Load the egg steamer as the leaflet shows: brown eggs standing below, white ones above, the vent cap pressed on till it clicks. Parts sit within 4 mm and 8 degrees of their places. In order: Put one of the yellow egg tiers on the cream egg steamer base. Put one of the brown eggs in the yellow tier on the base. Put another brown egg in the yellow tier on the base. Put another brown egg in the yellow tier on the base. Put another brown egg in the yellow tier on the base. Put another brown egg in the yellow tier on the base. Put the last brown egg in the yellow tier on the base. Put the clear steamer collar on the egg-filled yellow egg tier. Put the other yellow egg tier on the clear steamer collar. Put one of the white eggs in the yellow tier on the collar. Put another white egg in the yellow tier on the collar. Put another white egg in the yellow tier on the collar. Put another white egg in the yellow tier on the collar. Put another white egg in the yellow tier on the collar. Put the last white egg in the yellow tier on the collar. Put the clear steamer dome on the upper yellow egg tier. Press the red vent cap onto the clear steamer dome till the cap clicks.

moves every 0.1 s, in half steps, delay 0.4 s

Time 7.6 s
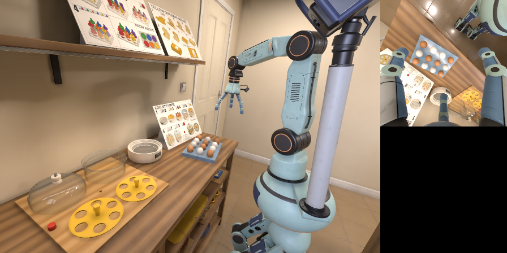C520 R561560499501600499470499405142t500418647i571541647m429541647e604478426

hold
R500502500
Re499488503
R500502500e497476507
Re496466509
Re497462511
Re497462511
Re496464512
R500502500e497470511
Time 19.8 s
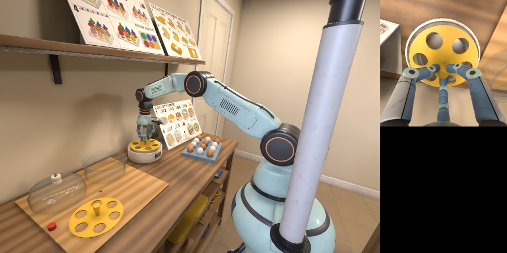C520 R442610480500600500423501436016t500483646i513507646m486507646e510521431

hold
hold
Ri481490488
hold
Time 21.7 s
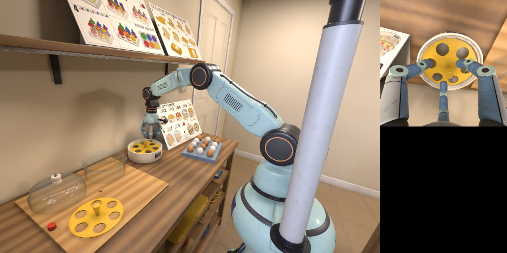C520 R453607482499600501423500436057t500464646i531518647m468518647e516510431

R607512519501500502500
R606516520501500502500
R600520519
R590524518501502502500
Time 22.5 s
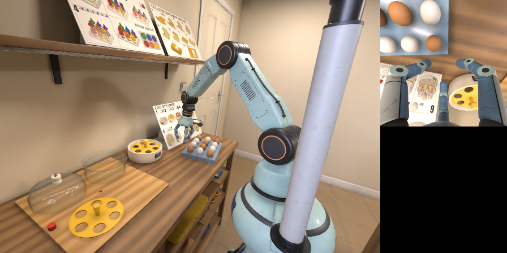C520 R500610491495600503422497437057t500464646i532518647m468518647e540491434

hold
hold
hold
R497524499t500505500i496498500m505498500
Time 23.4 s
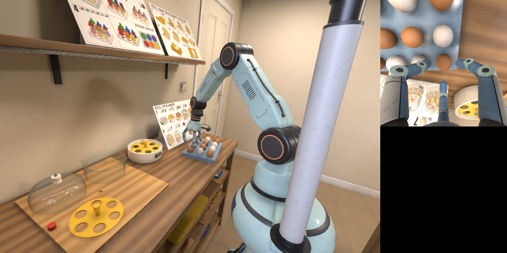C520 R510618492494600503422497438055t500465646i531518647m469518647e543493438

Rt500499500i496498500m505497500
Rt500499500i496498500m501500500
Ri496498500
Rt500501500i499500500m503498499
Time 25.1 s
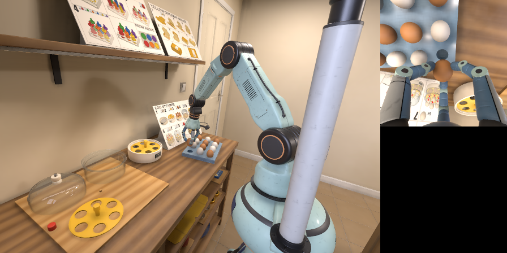C520 R506611492493600503421497439036t500473646i522512646m478513647e543490434

R397490485498506501500
R395496484499508503500i486494494
R396500483501508502500
R394500483501506502500
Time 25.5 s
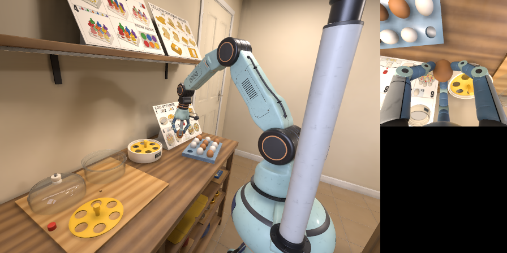C520 R488599489494600503418497442035t500473646i521512646m478513647e538490430

R396504483499506503500
R396508483499506503500
R397516485500506500500
R400524486500506500500
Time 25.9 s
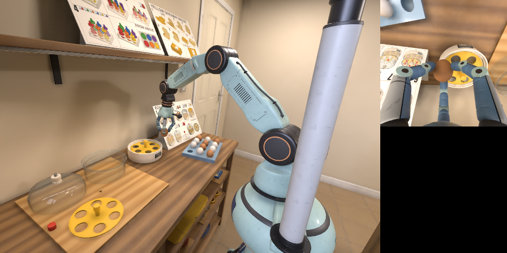C520 R465598486495600503415497447035t500473646i521512646m478513646e526498430

R416540488501506502500
R434550491
R458550493499502503500
R480542498
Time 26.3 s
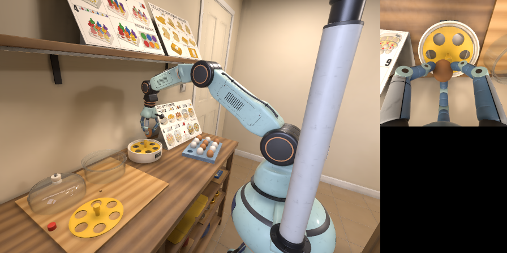C520 R443600482495600503413497451035t500473646i521512646m478513646e513513430

R494522501
R500508500
hold
hold
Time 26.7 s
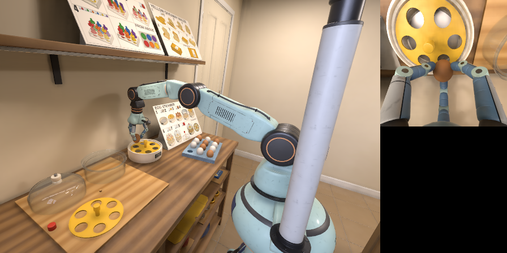C520 R428610480495600503411497454035t500473646i521512646m478513646e504534431

hold
R499516503
R500532504
R501532502
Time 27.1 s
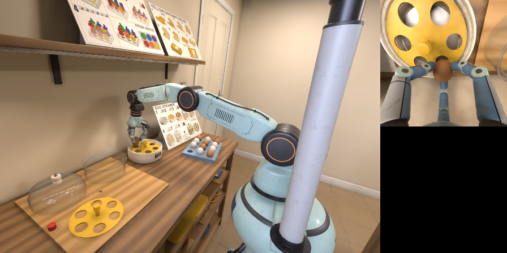C520 R428613480494600503411496454035t500473646i521512646m478513646e503536431

R500516500t500508497i489495496m512492495
R500508500t500507498i491496497m510493496
hold
hold
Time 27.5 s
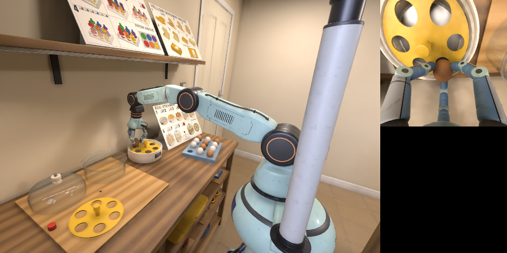C520 R428616480494600503411496454035t500473646i521512646m478513646e503538431

R500502500t500505498i493497497m508495497
Rt500502499i497499499m503498499
Rt500499500i501501500m499501500
R500498500t500497500i503502500m497502500
R500484500t500495500i504503500m496502500
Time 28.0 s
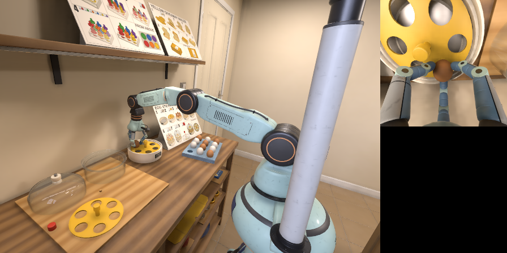C520 R428619480494600503411496454037t500472646i522512646m477513647e503539431

R503468501t500491500i509505500m491505500
R516448500500502500500t500494500m493504500
R533438501500504500500i505503500
R564444501499506498500
R593460502499506498500
R609474502499508498500
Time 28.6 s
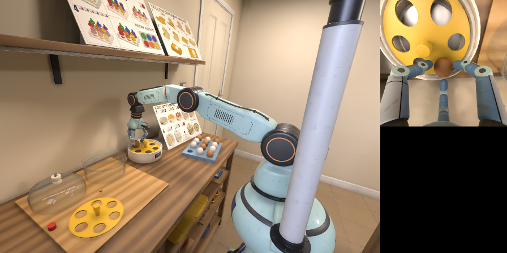C520 R428614480494600503411496454051t500465646i528516646m471517647e503537431

R612486500498508497500
R610496501498508497500
R613500501498508497500
R613500501498508497500
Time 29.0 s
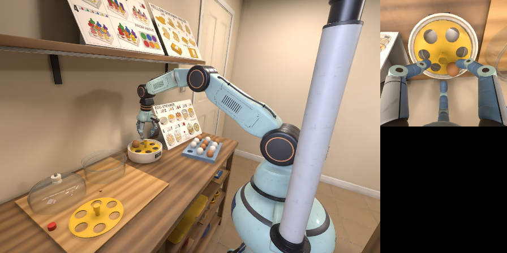C520 R444603481494600504409496458057t500464646i532518646m468519647e512515430

R610500501498508497500
R609502502498508497500
R609502502498510497500
R613500501498510497500
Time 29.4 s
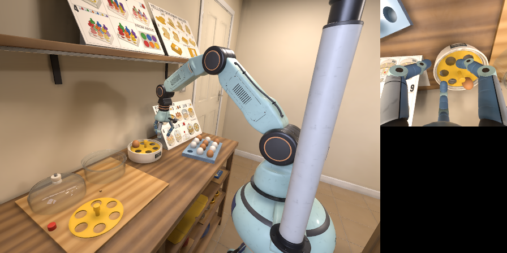C520 R469602481496600503407497464057t500464646i532518646m468519647e526498428

R613500501498508497500
R611504502498508497500
R611508502498508497500
R611512502500508496500
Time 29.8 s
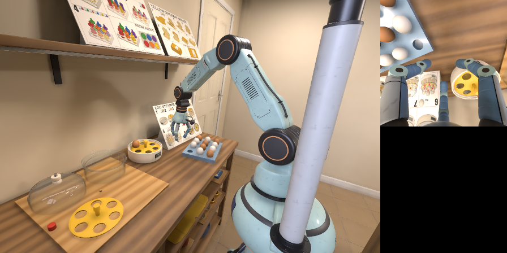C520 R493602481497600502405497470057t500464646i532518646m468519647e538488426

R609520502500508496500
R597534502498508497500
R578544502498508497500
R552550501
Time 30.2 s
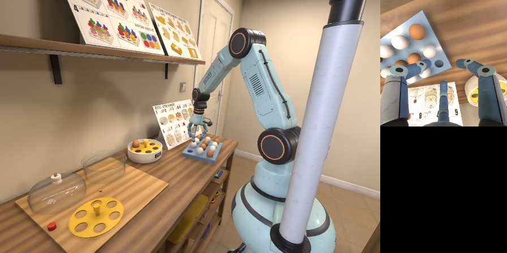C520 R517603481498600501403498476057t500464646i532518646m468519647e549482425

R526544501
R509526499
hold
R500500500
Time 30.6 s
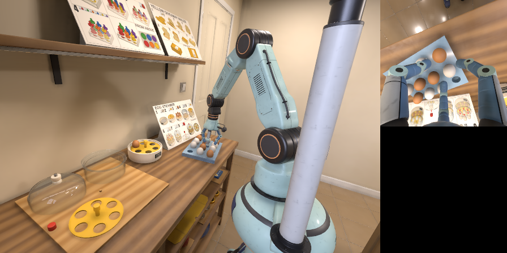C520 R537611482499600500402499482057t500464646i532518646m468519647e556481428

hold
hold
R498526501t500504500i496498500m505497499
R498550501
R499550503t500504500i496498500m505497500
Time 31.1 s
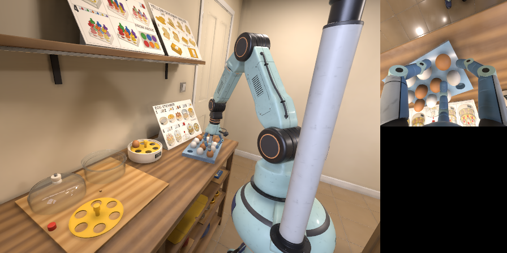C520 R539616482500600500402500482057t500464646i532518646m468519647e555483432

R498538501t500504500i496498500m504498500
R500520500t500504500i496498500m504498500
R500506500t500504500i496498500m504498500
Rt500504500i496498500m504498500
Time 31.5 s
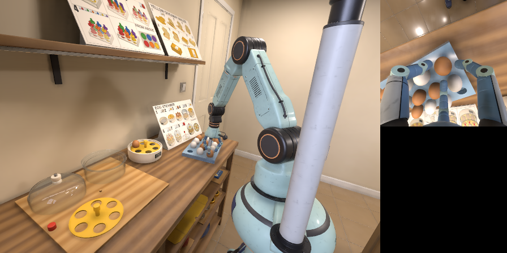C520 R539623482500600500402500482050t500467646i529516646m472516646e554486435

Rt500504500i496498500m504498500
Rt500499500i496498500m501499500
Rt500502499i497498499m503498499
Rt500507498i493495497m508495497
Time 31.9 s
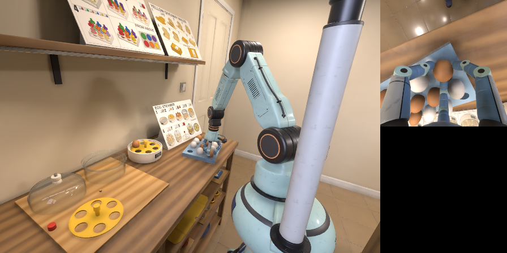C520 R538626482500600500402500482040t500471646i524514646m476514646e553489439

Rt500511497i489493495m512493495
R500498500t500508497i491495496m509494496
R500486500
R499470498t500508497m509494496
R492452498m510494496
R479438496500498500500i491494496
R449440493500494500500
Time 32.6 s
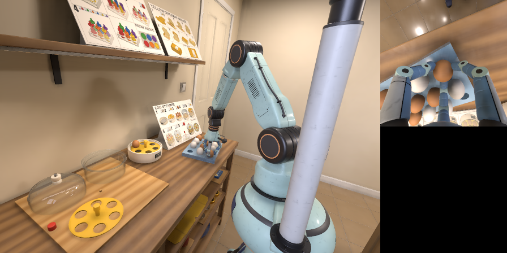C520 R538626482500600500402500482036t500473646i522513646m478513646e553489438

R421450489500490500500t500509497i490494495m511493495
R404464488500486500500t500510496i488493494m512492494
R400478486498486501500t500511496m513492494
R396486486498488501500i488493495
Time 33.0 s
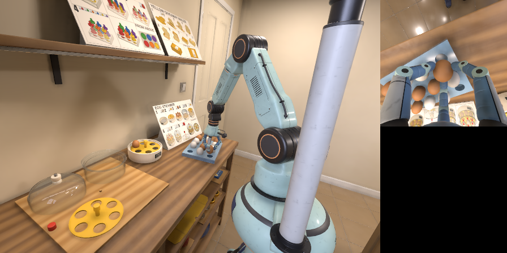C520 R536616481500600500402500481036t500473646i522513646m478513646e554484432

R397490485498488501500
R396494486498488501500
R393496486500488500500
R396498486501486502500
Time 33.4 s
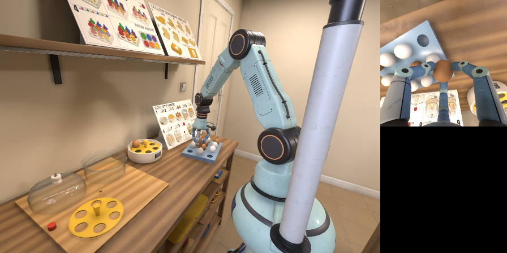C520 R517608479500600500404500472035t500473646i522513646m478512646e548483426

R396498486499486503500
R397498485499488503500
R397496485501488502500
R395496484500488500500
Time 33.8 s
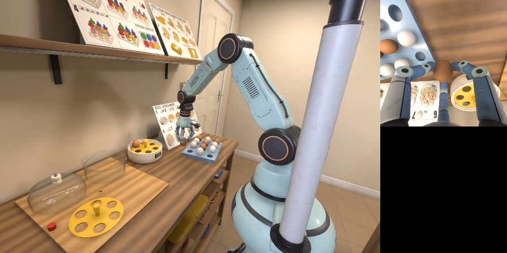C520 R494607476501600500407501464035t500473646i522513646m478512646e537487426

R396500486498488501500
R397502488499486503500
R396504486501486502500
R406510487501488502500
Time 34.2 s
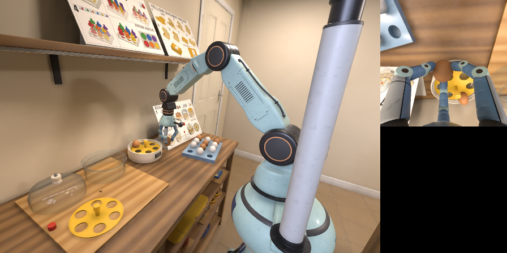C520 R471606473501600500411501455035t500473646i522513646m478512646e526495425

R413518487501490502500
R441526491
R467530496
R486520499
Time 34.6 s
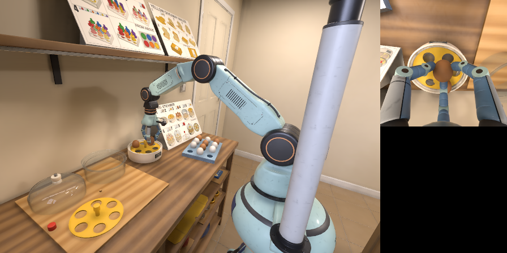C520 R449606469501600500416501446035t500473646i522513646m478512646e514508425

hold
hold
hold
hold
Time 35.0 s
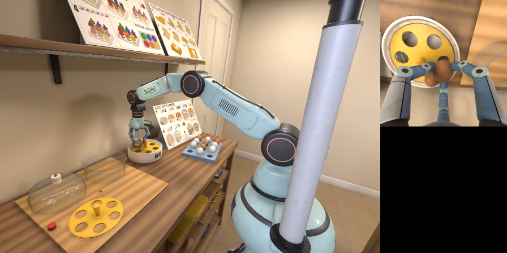C520 R435611467501600500418501442035t500473646i522513646m478512646e506521425

R503516501
R504532500
R503532498
R500518500
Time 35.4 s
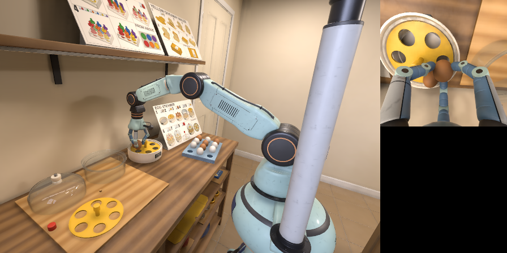C520 R434612467500600500418500443035t500473646i522513646m478512646e505522425

R500508500
hold
hold
hold
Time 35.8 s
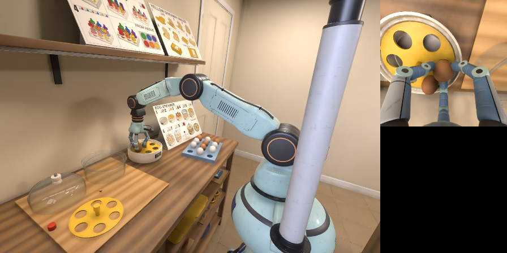C520 R435617467500600500418500443035t500473646i522513646m478512646e505523426

R500502500t500505499i494496498m507496498
Rt500499500i500499500m501500500
Rt500498500i502501500m498501500
R502498499t500496500i503502500m497502500
R502484499t500491500i508505500m491505500
